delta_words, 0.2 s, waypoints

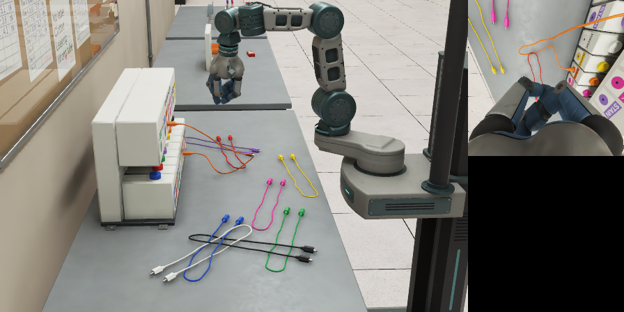R -32 547 1838, -7 99 14, -78 -14 60, 4, tips 0 5 147, -23 0 94, 0 29 158, 14 0 121. Base. Camera 789, 0 37 93, 100 1 0

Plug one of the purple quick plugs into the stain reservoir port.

R right 25 down 9 away 49 tipaway 3 ccw 19 tipright 9 close 1t500501500i499500504m500500500r508500484 B500500500
